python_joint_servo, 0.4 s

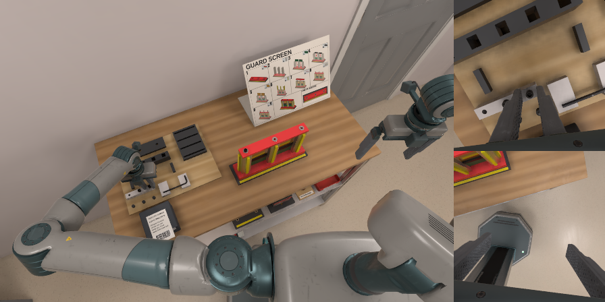R joints 108 47 -74 136 -60 100 -87, 380 -202 379, 0 0 -100, 0 -100 0, 128. L joints 85 89 -110 109 -99 66 31, 411 584 43, 0 0 -100, 16 -99 0, 25. Torso joints 791. Base. Camera 24 229 1084, 46 3 -89, 1 -100 -3
right.servo_j([1.884, 0.826, -1.296, 2.371, -1.052, 1.752, -1.515])
right.gripper.move(0.128)
left.servo_j([1.492, 1.547, -1.926, 1.896, -1.723, 1.156, 0.538])
left.gripper.move(0.025)
torso.move(0.791)
base.move(0.000, 0.000, 0.000)

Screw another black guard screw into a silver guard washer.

left.servo_j([1.490, 1.546, -1.927, 1.894, -1.722, 1.154, 0.537])
left.gripper.move(0.000)
